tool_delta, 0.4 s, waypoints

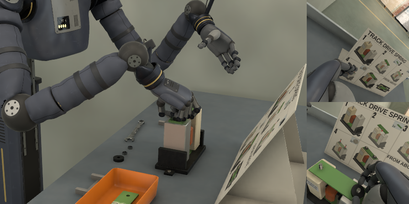R 79 451 1213, 7 94 33, 98 0 -20, 15, tips 17 26 106, 18 67 108, 7 45 65, -10 42 59, -21 41 53. L 200 321 1407, -22 33 -92, -90 -44 5, 96, tips 15 12 123, 21 -106 124, 4 -106 125, -13 -107 122, -28 -104 102. Base. Camera 585, 1 32 95, 100 -3 0

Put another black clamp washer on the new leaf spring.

R500500501500500500508t499495500i499506500m500500505r500498503l500498502 L500500500 B500500500
